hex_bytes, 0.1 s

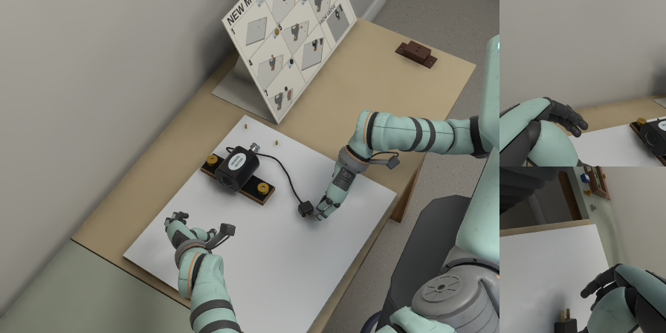R 156 1271 805, -34 92 16, -41 0 -91, 37, tips 12 5 104, 12 73 105, 5 37 62. L -101 1183 701, 34 70 63, 88 0 -48, 50, tips 13 -8 104, 18 -70 105, 4 -71 105. Base. Camera 1336, 0 82 58, 100 0 0

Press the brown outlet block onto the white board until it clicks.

8107137B68087E78158918008008008008008008008008008008008008008008005F6800800800800800800800800800800800800
